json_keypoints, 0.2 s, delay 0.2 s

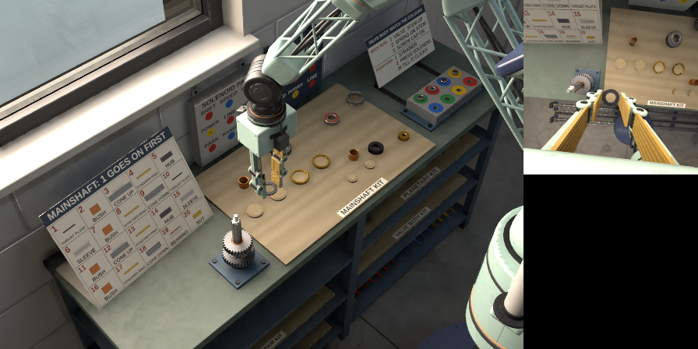R 608 356 247, 0 -2 -100, -4 -100 2, 42. Camera -238 1136 1531, 50 -45 -74, -68 -73 -2
{"arm": {"points": [607.0, 357.9, 366.9, 608.9, 387.1, 246.4, 606.2, 324.9, 247.4]}}

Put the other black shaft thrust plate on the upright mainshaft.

{"arm": {"points": [609.3, 446.7, 374.6, 609.8, 472.8, 254.5, 609.3, 420.0, 254.7]}}
